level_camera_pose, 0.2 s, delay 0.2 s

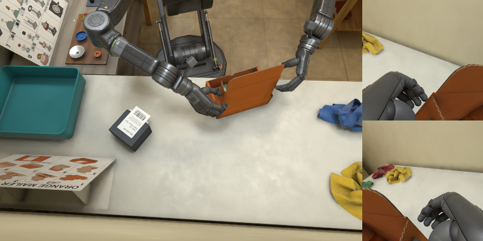R 110 779 397, 75 58 32, 32 10 -94, 29, tips 13 26 124, 21 70 125, 4 70 125, -13 71 121, -27 73 109. L 311 779 466, -79 57 -21, -32 -10 94, 30, tips 13 -25 124, 21 -70 125, 4 -70 125, -12 -72 122, -27 -73 109. Base. Camera 1709, -4 93 38, 100 4 0
R528695349575558532532510406029t500500500i500500500m500500500r500500500l500500500 L578695366421557479468490594030t500500500i500500500m500500500r500500500l500500500 B500500500

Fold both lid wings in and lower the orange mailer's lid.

R529695350575558532532510406037t503493501i500501500m500501500 L576695366421557479468490594035t502504500i500499500m499499500l500499500
